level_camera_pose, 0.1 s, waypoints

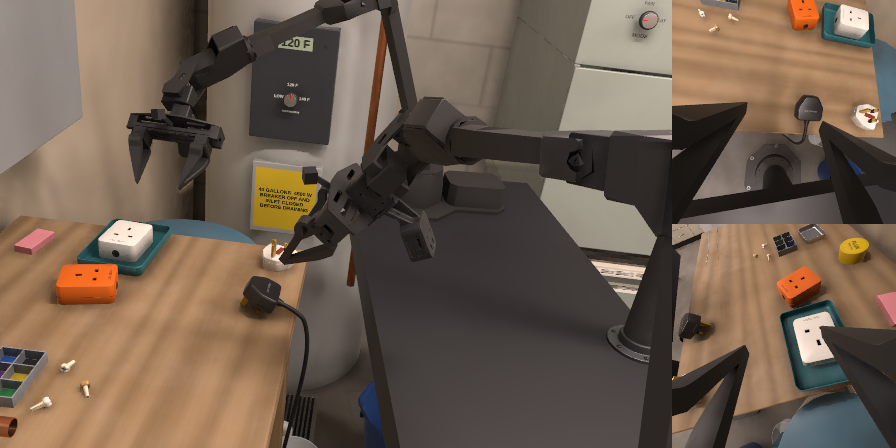R -231 416 929, -10 64 -76, -99 1 15, 66. L -7 383 700, -58 80 13, 23 1 97, 66. Camera 527, 5 45 89, 99 -10 0
R442604482490564424401501515066 L498596425442580513523501597066

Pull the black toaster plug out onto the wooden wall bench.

R448602486490565424401500514066
